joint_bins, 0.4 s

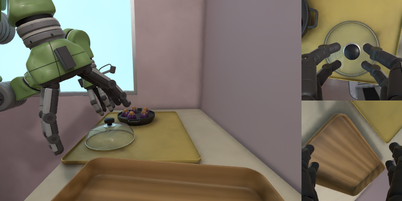R joints -9 -45 90 92 118 156 95, 425 -124 177, 35 13 -93, 80 47 37, 126, tips 18 -74 147, 18 74 147, -18 74 147, -18 -74 147. L joints -7 -43 82 93 123 145 -147, 436 156 131, 35 -4 -94, -11 -99 0, 38, tips 18 27 146, 18 -27 146, -18 -28 147, -18 27 146. Torso joints 636. Base. Camera 476 -438 272, 21 96 -20, 98 -21 -2

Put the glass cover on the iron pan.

128 128 128 128 128 128 128 255 128 128 128 128 128 128 128 128 128 128 128 128 127 139 96 137 146 103 147 77 128 128 128 128 128 128 128 128 128 128 128 128 128 128 128 128
